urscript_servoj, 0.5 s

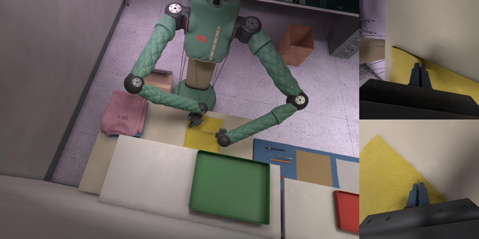R joints 87 17 -123 114 -127 80 142, 626 6 25, 37 -24 -90, -55 -83 0, 4. L joints 78 45 -108 99 103 -84 -39, 638 238 30, -53 -1 -85, 85 1 -53, 3. Torso joints 730. Camera 1160 -26 1434, -38 -4 -93, -20 98 4
servoj([1.5220, 0.3006, -2.1504, 1.9834, -2.2099, 1.3980, 2.4787]) # right
rq_move(245) # right
servoj([1.3665, 0.7875, -1.8803, 1.7232, 1.8025, -1.4715, -0.6727]) # left
rq_move(248) # left
set_torso([0.730])

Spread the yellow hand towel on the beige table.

servoj([1.5285, 0.3055, -2.1459, 1.9840, -2.2027, 1.3983, 2.4695]) # right
rq_move(175) # right
servoj([1.3725, 0.7857, -1.8738, 1.7172, 1.8102, -1.4822, -0.6765]) # left
rq_move(177) # left
